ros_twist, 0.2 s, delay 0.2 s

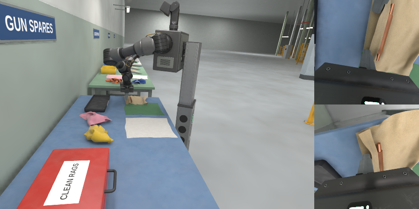R 481 -133 838, -11 20 -97, -88 -48 0, 0. L 425 -32 838, 11 -20 -97, -88 -47 0, 0. Base. Camera -291 1475 1351, 26 -91 -32, -95 -30 7

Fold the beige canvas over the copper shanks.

right_twist: {linear: {x: -0.029, y: -0.015, z: 0.004}, angular: {x: 0.00, y: 0.00, z: 0.00}}
right_gripper: {position: 0.000}
left_twist: {linear: {x: -0.027, y: -0.015, z: -0.004}, angular: {x: 0.00, y: 0.00, z: 0.00}}
left_gripper: {position: 0.000}
cmd_vel: {linear: {x: 0.000, y: 0.000}, angular: {z: 0.00}}
